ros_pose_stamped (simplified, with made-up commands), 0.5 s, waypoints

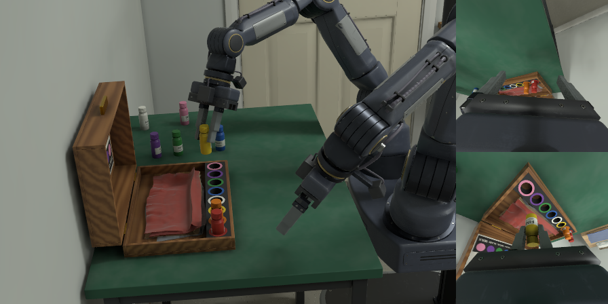R 544 34 128, 28 38 -88, -80 59 0, 25. L 374 349 110, 45 -27 -85, 52 85 1, 110. Base. Camera 508 1302 734, -1 -89 -46, -100 4 -6
right_pose: {position: {x: 0.5445, y: 0.0336, z: 0.1282}, orientation: {x: -0.437, y: 0.866, z: 0.110, w: 0.218}}
right_gripper: {position: 0.0249}
left_pose: {position: {x: 0.3742, y: 0.3492, z: 0.1098}, orientation: {x: 0.260, y: 0.927, z: -0.070, w: 0.261}}
left_gripper: {position: 0.1097}
base: {forward: 0.0000, left: 0.0000, turn_left: 0.000}

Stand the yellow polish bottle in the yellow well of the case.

right_pose: {position: {x: 0.5273, y: 0.1871, z: 0.1034}, orientation: {x: -0.527, y: 0.813, z: 0.133, w: 0.209}}
right_gripper: {position: 0.0213}
left_pose: {position: {x: 0.3741, y: 0.3498, z: 0.1096}, orientation: {x: 0.260, y: 0.927, z: -0.070, w: 0.261}}
